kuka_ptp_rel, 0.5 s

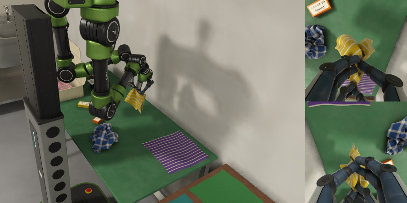R joints -28 -4 121 -13 -79 -152, 447 -39 259, -1 11 -99, -100 -1 1, 0, tips 0 -3 144, 12 6 145, -12 4 147. L joints -28 -4 121 -14 -79 -151, 447 37 259, 0 -11 -99, 100 0 0, 0, tips 0 12 143, 12 -1 145, -12 0 146. Torso joints 842. Base. Camera -410 -1186 1071, 54 66 -52, 80 -59 9

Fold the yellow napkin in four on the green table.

R: PTP_REL {A1 -0.73, A2 -0.39, A3 0.68, A4 -0.60, A5 -0.27, A6 0.52}
R: GRIP(0.1)
L: PTP_REL {A1 -0.04, A2 -0.72, A3 0.98, A4 -0.03, A5 -0.02, A6 0.03}
L: GRIP(0.3)
SET_base({forward -24.3, left 16.5, turn_left 0.00})
